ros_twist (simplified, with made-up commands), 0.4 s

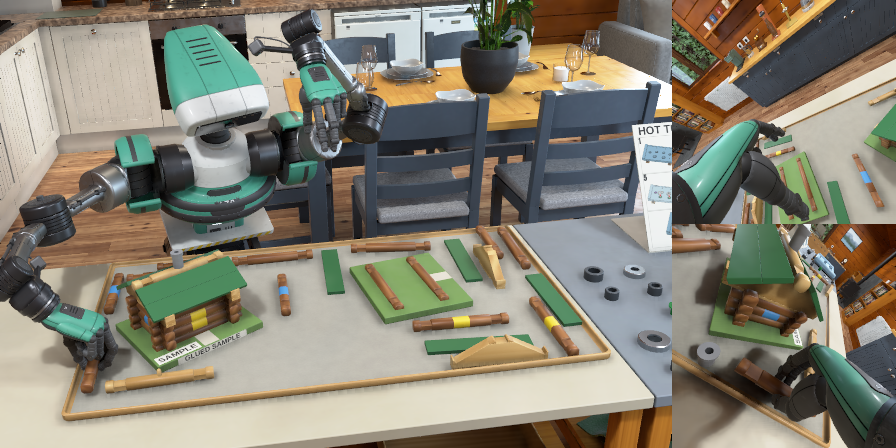R 654 -383 851, 1 0 -100, 26 97 0, 15, tips 15 30 125, 24 59 125, 6 60 125, -10 40 60, -21 40 54. L 573 109 1181, 0 0 -100, -100 0 0, 96, tips 15 12 123, 24 -105 124, 6 -106 125, -10 -40 66, -22 -39 60. Base. Camera 1856 -354 1627, -85 32 -42, 38 93 -4

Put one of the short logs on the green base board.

right_twist: {linear: {x: -0.027, y: 0.012, z: 0.172}, angular: {x: 0.00, y: 0.00, z: 0.00}}
right_gripper: {position: 0.001}
right_thumb: {thumb_x: 0.000, thumb_y: 0.000, thumb_z: 0.000}
right_index: {index_x: 0.000, index_y: 0.000, index_z: 0.000}
right_middle: {middle_x: 0.000, middle_y: 0.000, middle_z: 0.000}
right_ring: {ring_x: 0.000, ring_y: 0.001, ring_z: -0.004}
right_little: {little_x: -0.002, little_y: 0.002, little_z: -0.006}
left_twist: {linear: {x: 0.000, y: 0.000, z: 0.000}, angular: {x: 0.00, y: 0.00, z: 0.00}}
left_gripper: {position: 0.096}
left_thumb: {thumb_x: 0.000, thumb_y: 0.000, thumb_z: 0.000}
left_index: {index_x: 0.000, index_y: 0.000, index_z: 0.000}
left_middle: {middle_x: 0.000, middle_y: 0.000, middle_z: 0.000}
left_ring: {ring_x: 0.000, ring_y: 0.000, ring_z: 0.000}
left_little: {little_x: 0.000, little_y: 0.000, little_z: 0.000}
cmd_vel: {linear: {x: 0.000, y: 0.000}, angular: {z: 0.000}}
